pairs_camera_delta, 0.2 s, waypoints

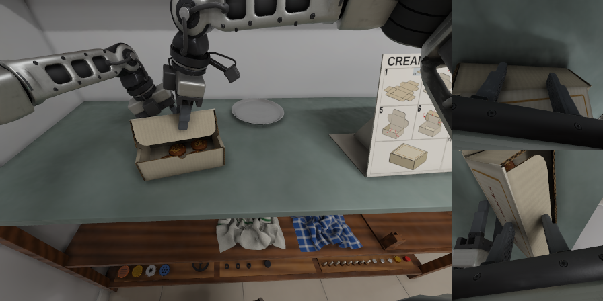R -105 -78 412, -29 64 71, 26 77 -59, 41. L -168 -73 539, 34 63 70, 90 -43 -6, 59. Base. Camera 367, 0 -75 -67

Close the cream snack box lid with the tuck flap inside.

R: position x=+0 y=+4 z=+3 rotation rx=+4.1 ry=-0.8 rz=+0.9 grip=-3 | L: position x=-1 y=+0 z=+1 rotation rx=-0.4 ry=+0.0 rz=-0.1 | base forward=+0 left=+0 turn_left=+0.0
